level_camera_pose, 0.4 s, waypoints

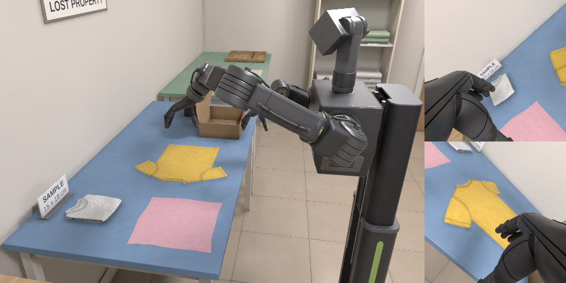R 179 629 1472, 0 100 0, -99 0 16, 81, tips 13 -10 103, 18 89 104, 3 90 105, -11 90 102, -24 88 86. L -109 485 1177, 0 100 0, 99 0 -16, 81, tips 13 10 103, 18 -89 104, 3 -90 105, -11 -90 102, -24 -88 86. Base. Camera 821, 0 42 91, 100 1 0
R545657618500600500401500516081t500500500i500500500m500500500r500500500l500500500 L473621544500600500599500484081t500500500i500500500m500500500r500500500l500500500 B500500500

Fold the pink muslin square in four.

L472621544500600500599500484081 B504518494
